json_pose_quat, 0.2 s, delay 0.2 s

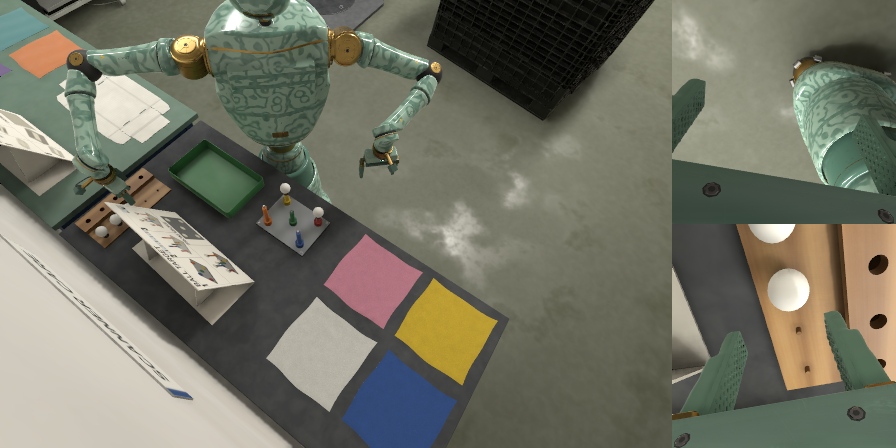R 308 -565 107, -2 2 -100, -70 -71 0, 58. L 322 340 100, 0 0 -100, 0 -100 0, 110. Base. Camera 1107 8 1227, -46 11 -88, 16 99 4
{"right": {"position": [0.308, -0.565, 0.107], "rotation": [0.005, -0.926, 0.378, 0.011], "gripper": 0.058}, "left": {"position": [0.322, 0.340, 0.100], "rotation": [0.000, -1.000, 0.000, 0.000], "gripper": 0.110}, "base": [0.000, 0.000, 0.000]}

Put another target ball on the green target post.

{"right": {"position": [0.313, -0.579, 0.093], "rotation": [0.002, -0.922, 0.387, 0.006]}}
